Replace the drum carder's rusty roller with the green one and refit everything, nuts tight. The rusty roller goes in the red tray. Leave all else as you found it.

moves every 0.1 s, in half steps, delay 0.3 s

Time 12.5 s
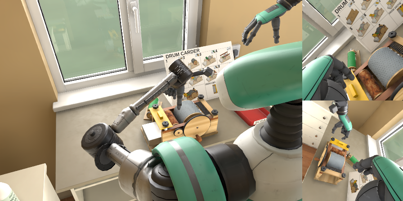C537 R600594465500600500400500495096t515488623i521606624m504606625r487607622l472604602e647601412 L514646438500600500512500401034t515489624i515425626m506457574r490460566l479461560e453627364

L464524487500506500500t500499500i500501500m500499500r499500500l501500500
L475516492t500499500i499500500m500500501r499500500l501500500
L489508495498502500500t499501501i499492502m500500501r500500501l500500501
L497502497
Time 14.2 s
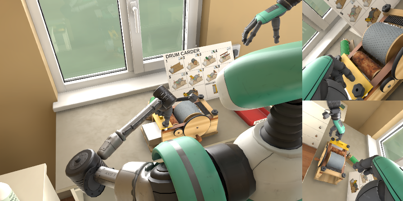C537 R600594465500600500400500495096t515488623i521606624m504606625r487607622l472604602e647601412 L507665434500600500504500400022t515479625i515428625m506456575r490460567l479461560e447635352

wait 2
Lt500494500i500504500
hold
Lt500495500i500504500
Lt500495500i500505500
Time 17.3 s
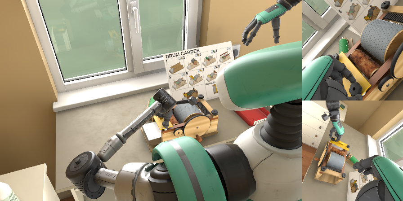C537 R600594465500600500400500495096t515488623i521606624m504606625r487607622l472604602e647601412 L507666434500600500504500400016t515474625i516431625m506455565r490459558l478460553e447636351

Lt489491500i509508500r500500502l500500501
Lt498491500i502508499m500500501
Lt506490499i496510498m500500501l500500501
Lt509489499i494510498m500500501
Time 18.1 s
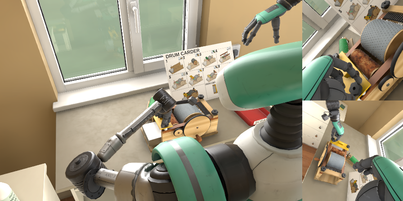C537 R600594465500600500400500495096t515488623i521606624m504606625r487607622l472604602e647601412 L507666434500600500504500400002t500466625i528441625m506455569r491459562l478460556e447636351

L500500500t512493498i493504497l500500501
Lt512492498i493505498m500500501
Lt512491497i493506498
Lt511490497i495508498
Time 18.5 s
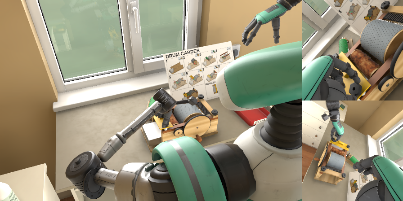C537 R600594465500600500400500495096t515488623i521606624m504606625r487607622l472604602e648601412 L508666434500600500504500400009t506470625i523437625m506456569r491459562l478460556e447636351

hold
Lt503501500i498499500
Lt502504500i499496500
Lt501504500i499495500
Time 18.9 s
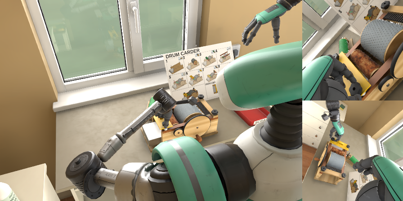C537 R600594465500600500400500495096t515488623i521606624m504606625r487607622l472604602e647601412 L507666434500600500504500400011t515471625i515434625m506456570r491459562l478460557e447636351

Lt496503500i504497500
Lt488499500i510501500
Lt483494500i515506500
Lt485492500i513508500
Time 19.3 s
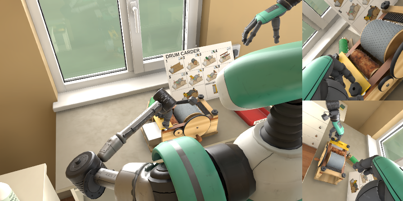C537 R600594465500600500400500495096t515488623i521606624m504606625r487607622l472604602e648601412 L508666434500600500504500400018t515475625i516429626m506455570r491459562l478460557e447636351

Lt494491499i506508499
Lt503490499i498509498
Lt508489499i494510498
Lt510493500
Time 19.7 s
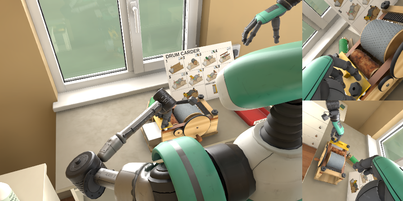C537 R600594465500600500400500495096t515488623i521606624m504606625r487607622l472604602e648601412 L507666434500600500504500400007t497469625i532437626m506455570r491459562l478460557e447636351

Li496505499
Lt510494499i496505498
Lt510494499i495504498
Lt511493498i494504497
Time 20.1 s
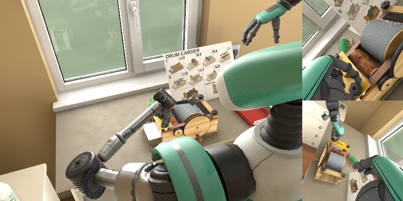C537 R600594465500600500400500495096t515488623i521606624m504606625r487607622l472604602e648601412 L507666434500600500504500400003t501466625i528441625m506455570r491459562l478460557e447636351

Lt512493498i493505498
Lt512492497i493506497
Lt511490497i494507497
Lt509489497i496509497
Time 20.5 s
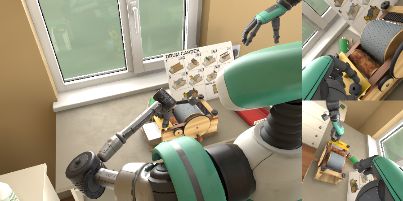C537 R600594465500600500400500495096t515488623i521606624m504606625r487607622l472604602e648601412 L507666434500600500504500400009t506470625i523436625m506455570r491459562l478460557e447636351

Lt504500500i497499500
Lt503502500i499497501
Lt502504499i499495500
Lt499503500i502497500
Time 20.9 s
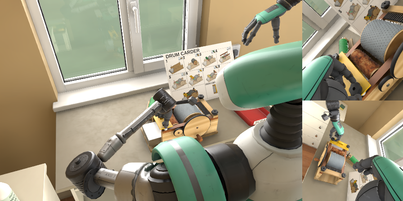C537 R600594465500600500400500495096t515488623i521606624m504606625r487607622l472604602e647601412 L507666434500600500504500400012t515472625i515434625m506455570r491459562l478460557e447636351

Lt491501500i508499500
Lt485497500i514504500
Lt484493500i515507500
Lt491492500i509508500
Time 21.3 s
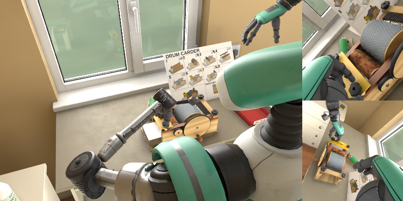C537 R600594465500600500400500495096t515488623i521606624m504606625r487607622l472604602e648601412 L508666434500600500504500400018t513475625i518429626m506455570r491459562l478460557e447636351

Lt499490500i501508499
Lt506489499i495510498
Lt508489499i493510497
Lt509493499i496506498
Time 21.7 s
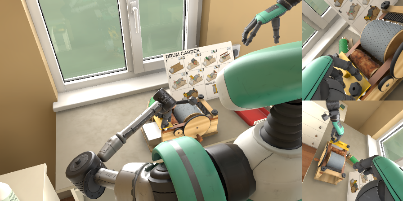C537 R600594465500600500400500495096t515488623i521606624m504606625r487607622l472604602e648601412 L507666434500600500504500400005t499467625i532438626m506455570r491459562l478460557e447636351

Lt509494499i496505498
Lt510494499i495504498
Lt511494499i494504498
Lt512493498i494504498
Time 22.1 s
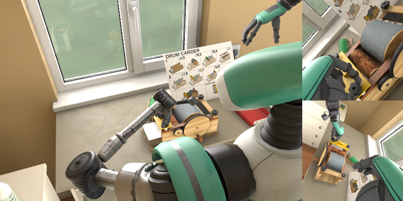C537 R600594465500600500400500495096t515488623i521606624m504606625r487607622l472604602e648601412 L507666434500600500504500400004t502467625i527441625m506455570r491459562l478460557e447636351

Lt512492497i494505497
Lt511491497i493507497
Lt509490497
Lt507489497i497509498
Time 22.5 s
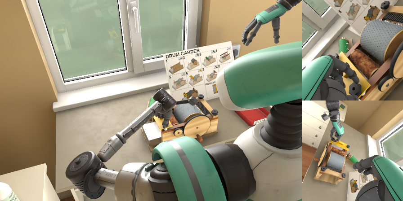C537 R600594465500600500400500495096t515488623i521606624m504606625r487607622l472604602e648601412 L508666434500600500504500400010t509471625i522436625m506455570r491459562l478460557e447636351

Lt502501500i498498501
Lt501504500i499495501
Lt499505500i499495500
Lt493503499i505498499
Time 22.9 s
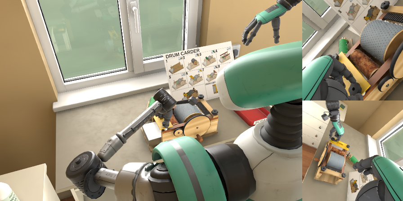C537 R600594465500600500400500495096t515488623i521606624m504606625r487607622l472604602e648601412 L508666434500600500504500400012t517471625i515433626m506455570r491459562l478460557e447636351

Lt487499500i512502500
Lt483494500i515506500
Lt488491500i512508500
Lt495491500i504508499
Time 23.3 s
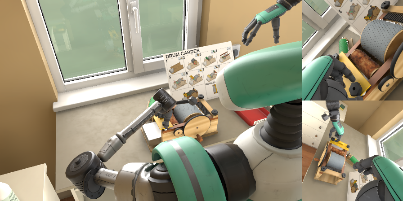C537 R600594465500600500400500495096t515488623i521606624m504606625r487607622l472604602e647601412 L507666434500600500504500400016t507475625i524431626m506455570r491459562l478460557e447636351

Lt504490499i498509498
Lt508489499i494510497
Lt509493500i495507499
Lt509494500i496505499
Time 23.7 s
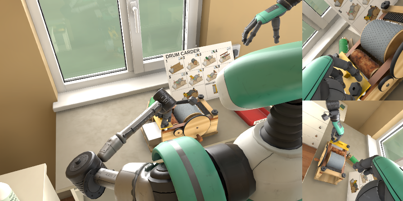C537 R600594465500600500400500495096t515488623i521606624m504606625r487607622l472604602e647601412 L507666434500600500504500400003t499466625i530440625m506455570r491459562l478460557e447636351

Lt509494499i495505498
Lt510494498i494504497
Lt511494498i493504497
Lt512493498i493505498
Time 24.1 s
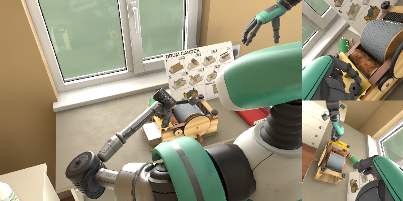C537 R600594465500600500400500495096t515488623i521606624m504606625r487607622l472604602e648601412 L507666434500600500504500400004t502467625i527440625m506455570r491459562l478460557e447636351

Lt512491498i494507498
Lt511490497i495508498
hold
Lt503500499i497499500
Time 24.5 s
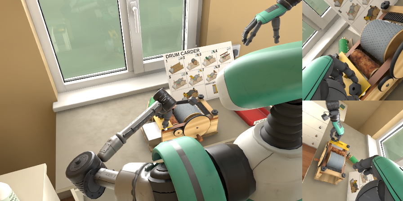C537 R600594465500600500400500495096t515488623i521606624m504606625r487607622l472604602e648601412 L508666434500600500504500400011t510471625i519435625m506455570r491459562l478460557e447636351

Lt501503500i499496500
Lt500504500i499495500
Lt497503500i503497500
Lt490501500i509500500
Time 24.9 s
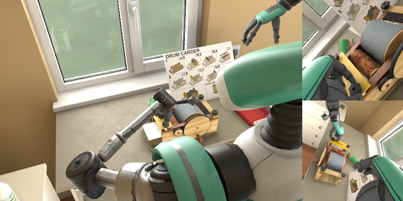C537 R600594465500600500400500495096t515488623i521606624m504606625r487607622l472604602e648601412 L508666434500600500504500400013t516473625i515432626m506455570r491459562l478460557e447636351

Lt484496500i514505500
Lt484492500i514507500
Lt492491499i508508499
Lt501490500i500509499
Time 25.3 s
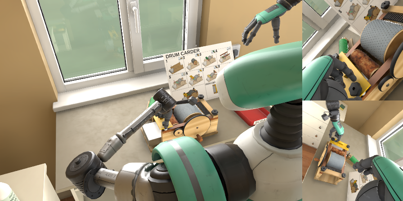C537 R600594465500600500400500495096t515488623i521606624m504606625r487607622l472604602e647601412 L507666434500600500504500400016t506474625i524431626m506455570r491459562l478460557e447636351

Lt508489500i495510498
Lt509490499i494509498
Lt509494499i495505498
Lt509495499
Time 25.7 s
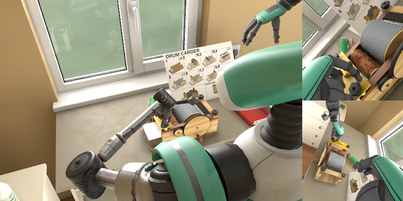C537 R600594465500600500400500495096t515488623i521606624m504606625r487607622l472604602e647601412 L507666434500600500504500400002t499465625i530441625m506455570r491459562l478460557e447636351

Lt511495499i495505498
Lt511494499i494505498
Lt512493498i493505497
Lt512492497i493506497
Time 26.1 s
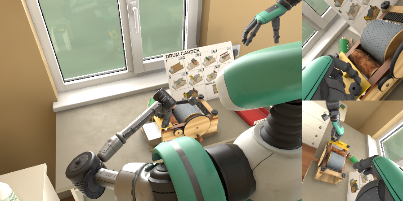C537 R600594465500600500400500495096t515488623i521606624m504606625r487607622l472604602e648601412 L507666434500600500504500400005t502468625i527439625m506455570r491459562l478460557e447636351

Lt511491497i494507497
Lt509490497
Lt507489497i498509498
Lt502502500i498497500
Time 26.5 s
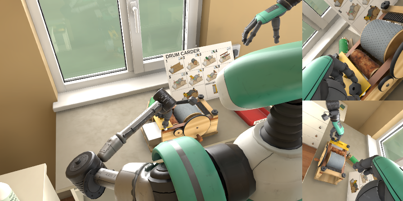C537 R600594465500600500400500495096t515488623i521606624m504606625r487607622l472604602e648601412 L507666434500600500504500400011t513471625i517434625m506455570r491459562l478460557e447636351

Lt501505500i498495500
Lt498505500i500496500
Lt492502500i506498500
Lt486497500i513503500
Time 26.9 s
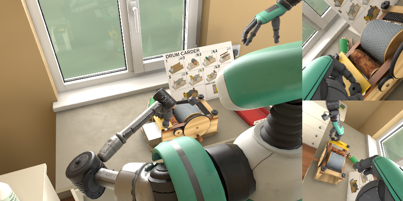C537 R600594465500600500400500495096t515488623i521606624m504606625r487607622l472604602e648601412 L508666434500600500504500400014t516473625i515431625m506455570r491459562l478460557e447636351

Lt484493500i516507500
Lt489491500i511508500
Lt498491499i503508499
Lt505489499i496510498
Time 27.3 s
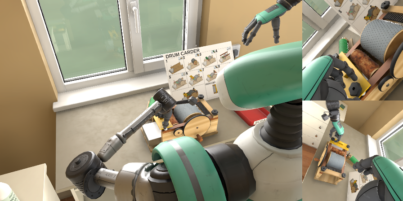C537 R600594465500600500400500495096t515488623i521606624m504606625r487607622l472604602e648601412 L507666434500600500504500400014t503473625i528433625m506455570r491459562l478460557e447636351

Lt508490499i493510498
Lt509493500i495506499
Lt509494500
Lt510494499i495505497
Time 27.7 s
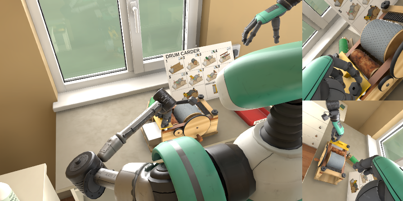C537 R600594465500600500400500495096t515488623i521606624m504606625r487607622l472604602e647601412 L507666434500600500504500400002t500465625i529441625m506455570r491459562l478460557e447636351

Lt511494498i494505497
Lt511494498i493505497
Lt512493498i493506498
Lt512491498i494507498
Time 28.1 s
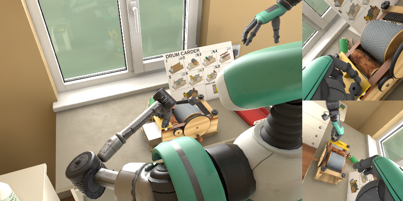C537 R600594465500600500400500495096t515488623i521606624m504606625r487607622l472604602e648601412 L507666434500600500504500400006t503468625i525438625m506455570r491459562l478460557e447636351

Lt510490497i495508498
Lt508489497
Lt503501500i498499500
Lt502504500i499496500
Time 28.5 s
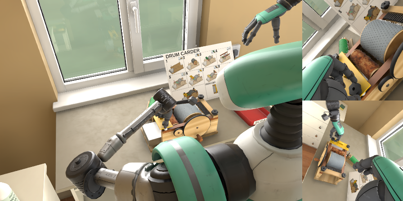C537 R600594465500600500400500495096t515488623i521606624m504606625r487607622l472604602e648601412 L507666434500600500504500400011t513471625i517434626m506455570r491459562l478460557e447636351

Lt500504500i499495500
Lt495503499i503497499
Lt488499500i511501500
Lt483495500i515505500
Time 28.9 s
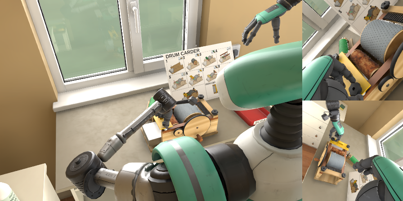C537 R600594465500600500400500495096t515488623i521606624m504606625r487607622l472604602e647601412 L508666434500600500504500400017t516475625i515430626m506455570r491459562l478460557e447636351

Lt485492500i513508500
Lt494491499i506508499
Lt503490499i498509498
Lt508489499i494510498
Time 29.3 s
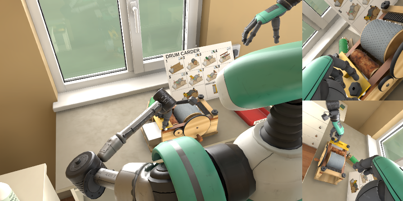C537 R600594465500600500400500495096t515488623i521606624m504606625r487607622l472604602e648601412 L507666434500600500504500400012t499472625i530434626m506455570r491459562l478460557e447636351

Lt510493500
Li496506499
Lt510494499i496505498
Lt510494499i494505498
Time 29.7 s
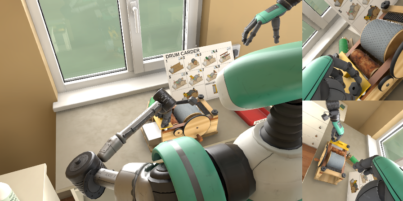C537 R600594465500600500400500495096t515488623i521606624m504606625r487607622l472604602e647601412 L507666434500600500504500400002t500465625i528441625m506455570r491459562l478460557e447636351

Lt512494498i494505497
Lt512493498i493505497
Lt512492497i493506497
Lt511491498i494508498
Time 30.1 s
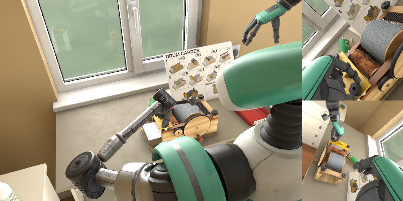C537 R600594465500600500400500495096t515488623i521606624m504606625r487607622l472604602e648601412 L507666434500600500504500400007t504469625i524437626m506455570r491459562l478460557e447636351

Lt509490497
Lt505500500i498500500
Lt503503500i499497500
Lt502505500i499495500
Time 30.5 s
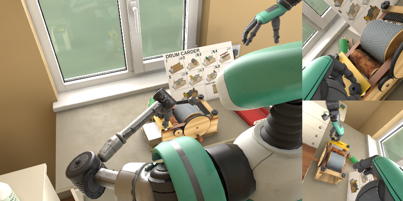C537 R600594465500600500400500495096t515488623i521606624m504606625r487607622l472604602e648601412 L507666434500600500504500400011t514471625i516434626m506455570r491459562l478460557e447636351

Lt498504500i501497500
Lt490501500i507499500
Lt484496500i513504500
Lt484492500i515507500
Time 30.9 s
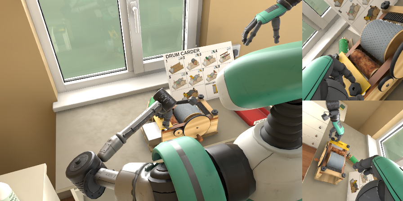C537 R600594465500600500400500495096t515488623i521606624m504606625r487607622l472604602e648601412 L508666434500600500504500400018t517475625i515429626m506455570r491459562l478460557e447636351

Lt490491499i509508499
Lt499490499i501509499
Lt506489499i495510498
Lt509490500i494510498
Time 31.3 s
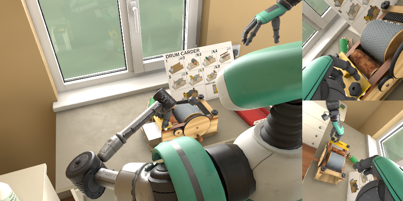C537 R600594465500600500400500495096t515488623i521606624m504606625r487607622l472604602e648601412 L507666434500600500504500400009t498469625i531436626m506455570r491459562l478460557e447636351

Lt509494500i496506498
Lt510494500i496505498
Lt510495499i495505498
Lt511494499i494505498
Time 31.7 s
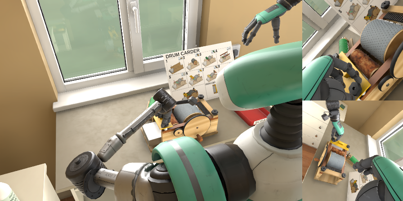C537 R600594465500600500400500495096t515488623i521606624m504606625r487607622l472604602e647601412 L507666434500600500504500400002t500465625i528441625m506455570r491459562l478460557e447636351

Lt512494498i493505497
Lt512493497i493506497
Lt512491497i494507497
Lt511490497i496508497
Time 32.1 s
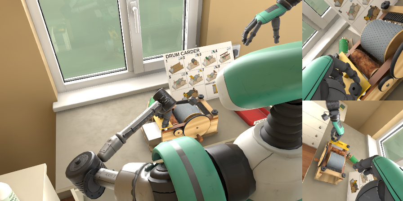C537 R600594465500600500400500495096t515488623i521606624m504606625r487607622l472604602e648601412 L507666434500600500504500400009t506470625i522436625m506455570r491459562l478460557e447636351

Li498509498
Lt504501500i498498500
Lt502504500i499496500
Lt500505500i499496500
